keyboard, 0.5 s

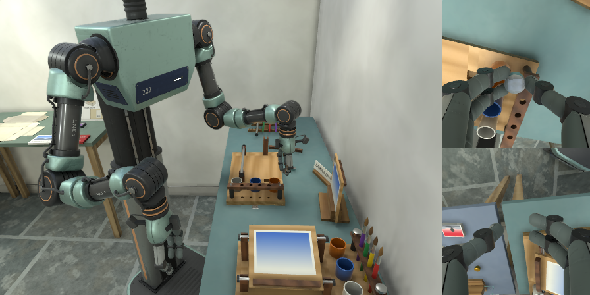R -155 575 496, 10 99 -5, 17 3 99, 29, tips 0 -24 146, 12 23 146, -12 23 146. L 208 631 952, 0 100 0, 10 0 -99, 16, tips 0 17 145, 12 -15 146, -12 -16 146. Base. Camera 767, -3 48 88, 100 6 0

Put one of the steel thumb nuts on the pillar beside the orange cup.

L> a16 f21 s22 q12 x15
